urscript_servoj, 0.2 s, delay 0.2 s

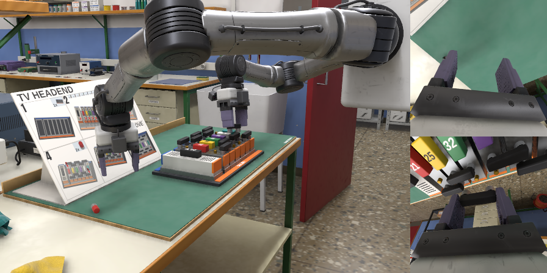R joints 63 23 -73 109 80 -94 96, 419 -13 146, -17 17 -97, -26 -96 -13, 54. L joints 96 53 -122 88 99 -56 -12, 561 361 97, 7 -11 -99, -69 -73 3, 66. Torso joints 407. Base. Camera -74 1098 417, 46 -85 -25, -88 -47 -1
servoj([1.1056, 0.4003, -1.2741, 1.8994, 1.3927, -1.6489, 1.6776]) # right
rq_move(109) # right
servoj([1.6740, 0.9174, -2.1265, 1.5426, 1.7225, -0.9812, -0.2020]) # left
rq_move(76) # left
set_torso([0.407])
set_base([0.000, 0.000, 0.0000])

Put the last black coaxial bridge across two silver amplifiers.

servoj([1.1523, 0.3842, -1.4063, 1.9538, 1.2494, -1.6887, 1.5513]) # right
rq_move(137) # right
servoj([1.5941, 0.8712, -2.1292, 1.3198, 1.7490, -1.0262, -0.2306]) # left
set_base([0.000, 0.000, -0.0004])
